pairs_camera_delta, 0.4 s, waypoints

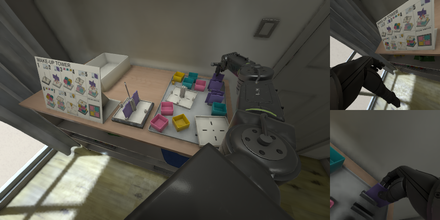R 384 -266 814, 4 54 84, 30 -81 51, 14, tips 12 26 105, 20 53 106, 5 53 105, -9 34 56, -18 33 50. L -486 96 286, 0 66 75, 61 59 -52, 81, tips 13 10 103, 18 -89 104, 3 -90 105, -11 -90 102, -24 -88 86. Base. Head -38 49. Camera 526, 0 -66 -76

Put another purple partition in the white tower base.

R: position x=+0 y=+1 z=+1 grip=-9 thumb thumb_x=+0 thumb_y=+5 thumb_z=+0 index index_x=+0 index_y=-6 index_z=+0 middle middle_x=+0 middle_y=-5 middle_z=+0 ring ring_x=+0 ring_y=+0 ring_z=+0 little little_x=+0 little_y=+0 little_z=+0 | L: rotation rx=+0.1 ry=+0.0 rz=+0.0 | base forward=+0 left=+0 turn_left=+0.0 | head pan=+0.1 tilt=+0.0
